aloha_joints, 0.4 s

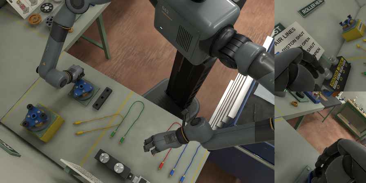R joints 82 42 -123 56 -62 86 -9, 518 -280 945, 0 0 -100, -88 -47 0, 20, tips 17 29 123, 25 66 124, 6 66 124, -13 40 62. L joints -23 105 -21 127 -55 -17 134, 449 262 1070, 37 -9 -93, -84 39 -37, 36, tips 17 -21 124, 26 -73 125, 6 -73 125, -13 -40 67. Torso joints 816. Camera 598 357 2023, -24 -32 -92, -78 62 -1
[-0.393, 1.832, -0.361, 2.220, -0.954, -0.295, 2.342, 0.37, 0.017, -0.021, 0.124, 0.026, -0.073, 0.125, 0.006, -0.073, 0.125, -0.013, -0.040, 0.067, 1.431, 0.736, -2.140, 0.982, -1.074, 1.502, -0.149, 0.21, 0.017, 0.029, 0.123, 0.025, 0.066, 0.124, 0.006, 0.066, 0.124, -0.013, 0.040, 0.062, 0.816]

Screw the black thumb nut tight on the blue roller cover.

[-0.405, 1.839, -0.350, 2.221, -0.966, -0.298, 2.359, 0.37, 0.017, -0.021, 0.124, 0.026, -0.073, 0.125, 0.006, -0.073, 0.124, -0.013, -0.040, 0.067, 1.337, 0.778, -2.063, 0.872, -0.866, 1.540, 0.138, 0.06, 0.019, 0.047, 0.117, 0.024, 0.059, 0.122, 0.006, 0.058, 0.121, -0.013, 0.041, 0.058, 0.816]
